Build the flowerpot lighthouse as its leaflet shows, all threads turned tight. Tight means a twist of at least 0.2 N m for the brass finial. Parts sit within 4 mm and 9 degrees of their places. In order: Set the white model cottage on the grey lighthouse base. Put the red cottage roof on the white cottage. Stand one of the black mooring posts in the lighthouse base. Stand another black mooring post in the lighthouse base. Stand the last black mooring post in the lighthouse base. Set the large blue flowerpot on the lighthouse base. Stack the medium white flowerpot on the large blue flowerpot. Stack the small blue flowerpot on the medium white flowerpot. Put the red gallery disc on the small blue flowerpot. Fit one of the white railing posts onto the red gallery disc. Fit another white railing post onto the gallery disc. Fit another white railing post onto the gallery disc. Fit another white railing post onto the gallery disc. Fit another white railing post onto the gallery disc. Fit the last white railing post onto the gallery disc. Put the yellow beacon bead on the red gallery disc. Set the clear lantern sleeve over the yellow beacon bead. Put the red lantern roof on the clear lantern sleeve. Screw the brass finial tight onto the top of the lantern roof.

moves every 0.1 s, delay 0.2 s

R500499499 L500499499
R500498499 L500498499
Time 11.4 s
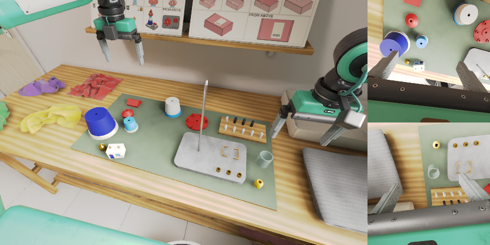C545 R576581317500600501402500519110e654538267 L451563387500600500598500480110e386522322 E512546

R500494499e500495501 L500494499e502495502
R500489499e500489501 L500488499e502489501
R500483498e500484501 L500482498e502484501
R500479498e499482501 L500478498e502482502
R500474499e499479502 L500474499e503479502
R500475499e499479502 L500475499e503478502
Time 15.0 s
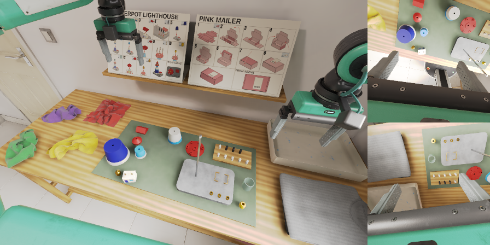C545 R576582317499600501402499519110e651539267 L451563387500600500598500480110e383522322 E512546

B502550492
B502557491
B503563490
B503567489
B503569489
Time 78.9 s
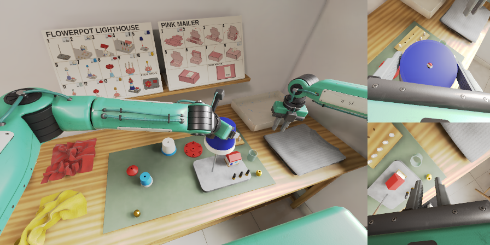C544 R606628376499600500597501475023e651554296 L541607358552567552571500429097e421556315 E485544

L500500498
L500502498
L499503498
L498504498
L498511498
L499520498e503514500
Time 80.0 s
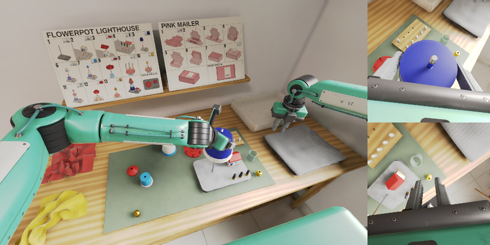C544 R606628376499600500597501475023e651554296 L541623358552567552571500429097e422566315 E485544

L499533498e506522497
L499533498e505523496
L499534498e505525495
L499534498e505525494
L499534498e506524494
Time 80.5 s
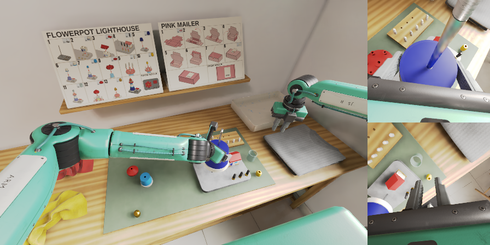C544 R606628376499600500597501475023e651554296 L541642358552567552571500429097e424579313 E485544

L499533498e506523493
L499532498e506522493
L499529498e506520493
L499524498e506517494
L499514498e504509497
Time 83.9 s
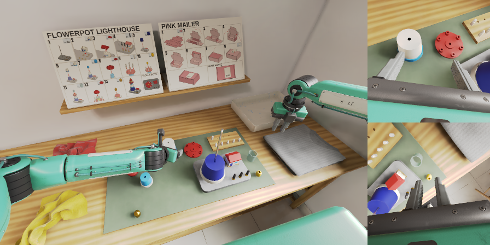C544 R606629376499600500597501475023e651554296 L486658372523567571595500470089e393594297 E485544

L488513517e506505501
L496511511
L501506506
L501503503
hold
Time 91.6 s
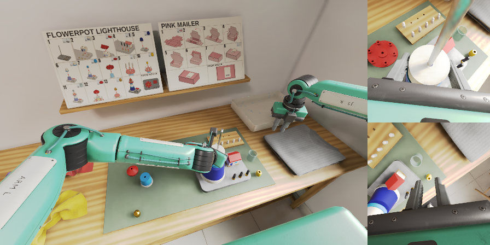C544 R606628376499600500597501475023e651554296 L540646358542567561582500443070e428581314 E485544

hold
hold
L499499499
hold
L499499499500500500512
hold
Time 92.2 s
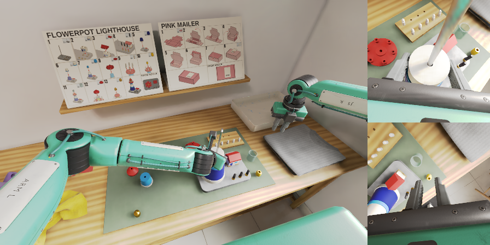C544 R606628376499600500597501475023e651554296 L540649358542567561582500443070e428585313 E485544

hold
hold
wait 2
L492488489
L485476478e483486501
L480469472e478481501
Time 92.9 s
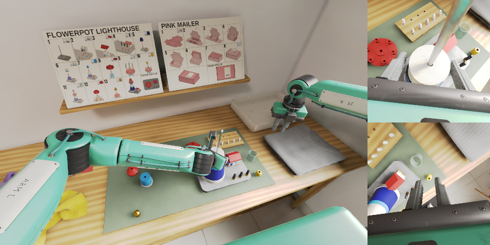C544 R606629376499600500597501475023e651554296 L539648356542567561582500443082e427584313 E485544

L477471472e476484499
L466479474e467487495
L454489476e456492489
L443500479500499500500e447495483
L436508481500499500484e442499476
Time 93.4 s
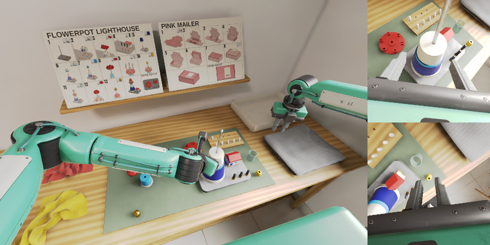C544 R606629376499600500597501475023e651554296 L526636344542567561582500443082e415577312 E485544

L435513484500499500500e440502470
L435517486e442503465
L437521488500499500500e445504461
L438524490500498500500e450505458
L439527492500498500500e455506456
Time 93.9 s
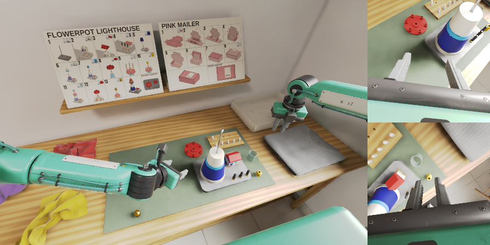C544 R606628376499600500597501475023e652554296 L494642336541567562583500444066e386577298 E485544

L440530494500498500500e460507455
L444532496500497500500e468509458
L448534498500497500500e476509463
L457534501501497500500e484511471
L467531504501497500500e492513480
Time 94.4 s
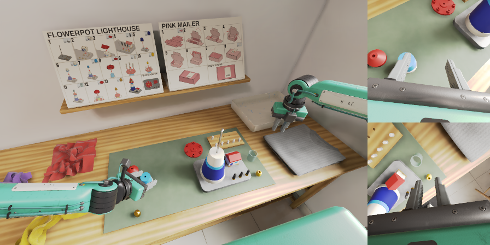C544 R606628376499600500597501475023e652554296 L464657333539567563585500448066e363581275 E485544

L483524506e499512492
L495516508e504510501
L502508506
L502503502
L500500500
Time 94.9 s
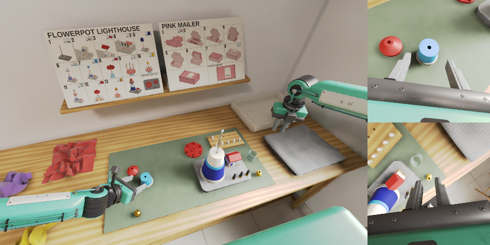C544 R606629376499600500597501475023e652554296 L453671336537566565587500450066e359587266 E485544

hold
hold
hold
L504506507
L508514514
L511519518
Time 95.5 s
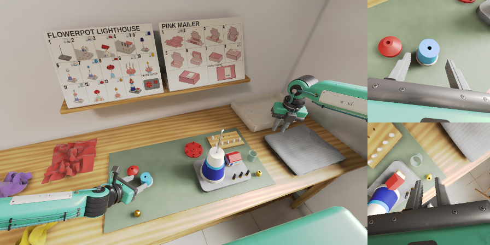C543 R606629376499600500597501475023e652554296 L453672338537566565587500450066e361588268 E485544

L510519518
L509516515
L506512510
L504507506
hold
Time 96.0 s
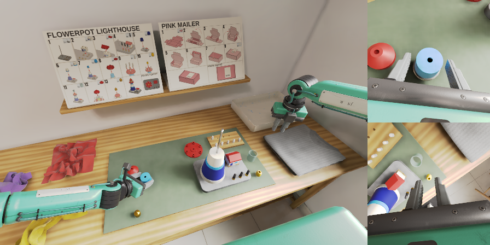C544 R606629376499600500597501475023e652554296 L458681346537566565587500450066e367594273 E485544

hold
hold
L500499499500500500460
L500500499500500500460
L500500499500500500460
L499500499500500500460
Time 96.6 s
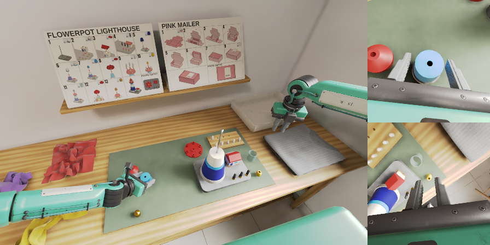C544 R606629376499600500597501475023e652554296 L459682347537566565587500450054e369596274 E485544

L499500499500500500490
L499499499500500500490
L499499499500500500490
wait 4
L500488499e499489506
L501474499e496478509
L507457501
L514447501500501500500
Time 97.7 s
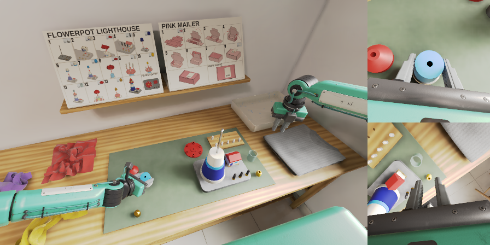C544 R606629376499600500597501475023e652554296 L459681347537567565587500450049e369594275 E485544

L524443502500502500500e505461522
L531445503500503500500e512461527
L536447504500503500500e519462530
L539448504500503500500
L540450504500503500500
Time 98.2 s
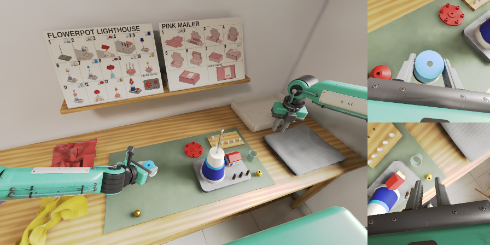C544 R606629376499600500597501475023e652554296 L470652349539567564585500448049e372573287 E485544

L541451503500503500500e529467527
L543452503500503500500e531465527
L544453504500503500500e533464524
L544453505500503499500e535464521
L545454505500503499500e538464519
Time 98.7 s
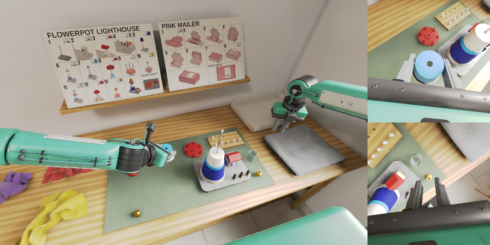C544 R606629376499600500597501475023e652554296 L490629351541567561583500444049e383558298 E485544

L545455504501503500500e538464516
L546457504501503500500e541469514
L548458504500503500500e540469511
L548459505500503499500e542472509
L545466504501503499500e540479507
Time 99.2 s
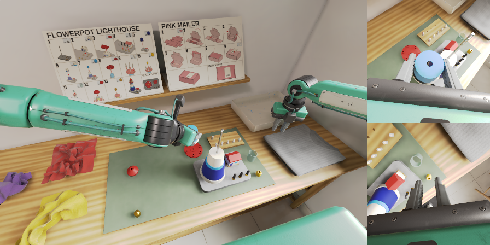C544 R606629376499600500597501475023e651554296 L516604354545567559579500439049e407536309 E485544

L539475504
L531487503500501500500
L523498502500501500500
L514516500
L506531499e512523508
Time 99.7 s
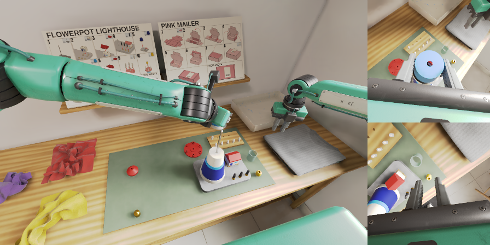C544 R606628376499600500597501475023e651554296 L537591357547567557577500436049e423530312 E485544

L501535498e507525507
L499531498e504521505
L499520498e502515503
L499509498
hold
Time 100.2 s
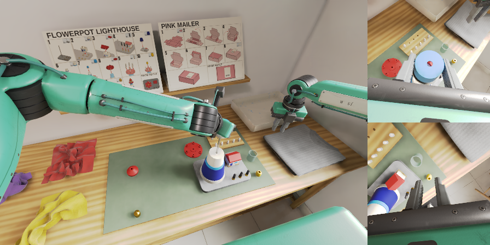C544 R606629376499600500597501475023e651554296 L540606357548567557577500436049e426540315 E485544

hold
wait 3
L499500499
L499502498
L499504498
L499505498
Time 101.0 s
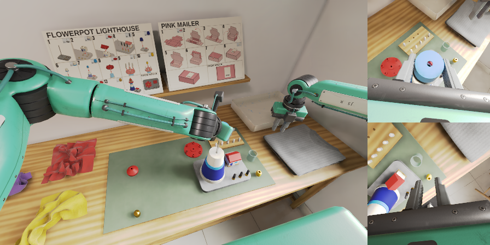C544 R606628376499600500597501475023e651554296 L540608357548567557577500436049e426541315 E485544

L499511499
L500519499
L499527498
L499533498e505524503
Re499499502 L499536499
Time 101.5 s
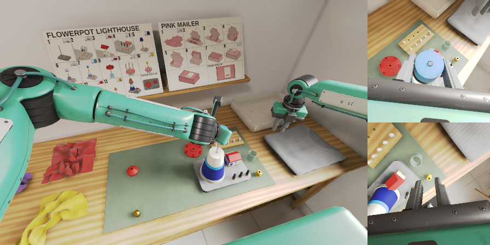C544 R606628376499600500597501475023e651554296 L540613357548567557577500436049e427546316 E485544

L499534499
L499531498
L499524498
L499516498
hold
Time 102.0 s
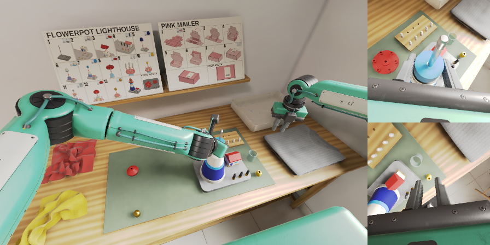C544 R606629376499600500597501475023e651554296 L540631358548567557577500436049e428560316 E485544

L499500499
hold
hold
L499499498500500500512
hold
hold
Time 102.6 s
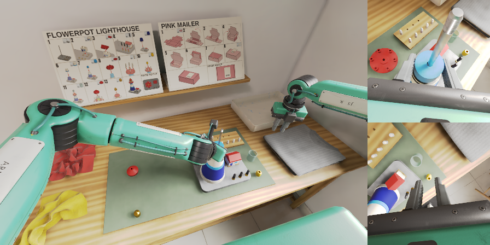C544 R606629376499600500597501475023e651554296 L540636358548567557577500436050e428564316 E485544

hold
L500499499
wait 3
R487504501499502500540 L491488489e494488500
R473510504497505501540e486496525 L483477480
R458516508495509502540 L477470476
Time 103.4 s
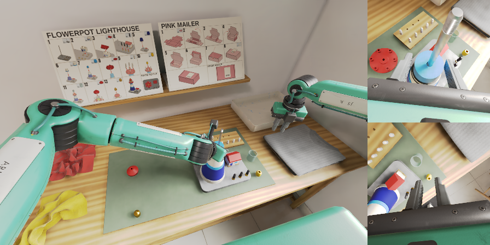C544 R606629376499600500597501475023e651554296 L540636358548567557577500436061e428564316 E485544

R449519511494512502540 L474470475
R445524512492515503540 L464476478500499500500
R444524512491518505527 L453482484500497500500e458485488
R444525511490521506500 L443489489500496500500e450488482
R443526511490524508500 L438493491500496500500e445492477
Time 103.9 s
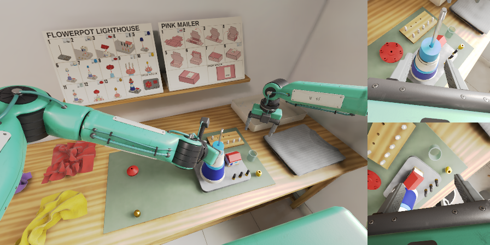C544 R585638381495599491591501458103e639553314 L528623346547567558577500436061e415554314 E485544

R444528510489526510500 L435498493500495500500e445494473
R444526511490528512500 L435496496500494500500
R444531509490530514500 L434500496500493500500
R446533509491532516500 L434501497500492500500e451498462
R447534509493532517500 L434501499500490500500e454495460
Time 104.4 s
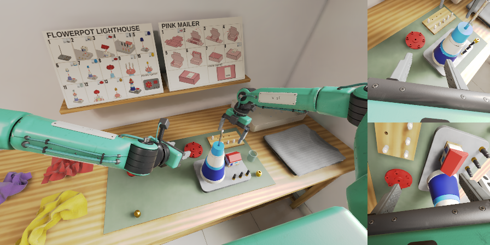C544 R555653387473594478564501423110e622562331 L497620342542567561582500443061e388550301 E485544

R451534508495531516500 L435501499500489501500
R458533505498526514500 L435502499500488501500
R466529504500520512500 L433503500500487500500e464503454
R475523502500512508500 L433503500500485500500e468500455
R483515500501506504500 L433503500500484500500e473501456
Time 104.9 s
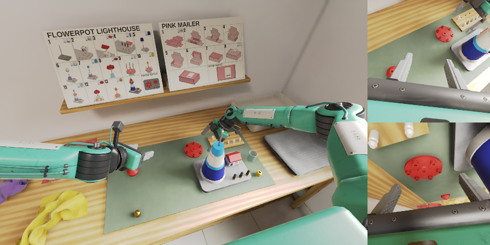C544 R529671391439579490515500401110e613580334 L463621342530567568591500459061e364549279 E485544

R491508500501503501500 L433504500500482500500e477503458
R496504499 L432505500500480500500e481504461
L433504501500478501500
L434504501500477501500
L439504500500478500500e492506476
